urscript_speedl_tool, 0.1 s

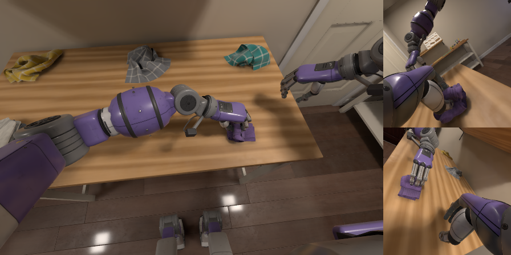R 335 418 329, 0 100 -1, -87 0 49, 29, tips 15 25 124, 21 69 125, 4 69 125, -12 70 121. L 152 469 236, 39 92 0, -92 39 -1, 9, tips 15 -34 123, 21 -58 125, 4 -57 125, -13 -54 121. Base. Head -6 63. Camera 1300, 0 89 45, 100 0 0

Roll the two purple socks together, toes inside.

speedl(in_tool([0.000, 0.000, 0.000, 0.00, 0.00, 0.00]), a=5) # right
rq_move(177) # right
set_thumb([0.000, 0.000, 0.000]) # right
set_index([0.000, 0.000, 0.000]) # right
set_middle([0.000, 0.000, 0.000]) # right
set_ring([0.000, 0.000, 0.000]) # right
speedl(in_tool([0.002, 0.008, 0.004, 0.15, 0.00, 0.00]), a=5) # left
rq_move(255) # left
set_thumb([-0.001, 0.009, 0.004]) # left
set_index([0.000, 0.000, 0.000]) # left
set_middle([0.000, 0.000, 0.000]) # left
set_ring([0.000, 0.000, 0.000]) # left
set_base([0.000, 0.000, 0.00])
set_head([0.00, 0.00])
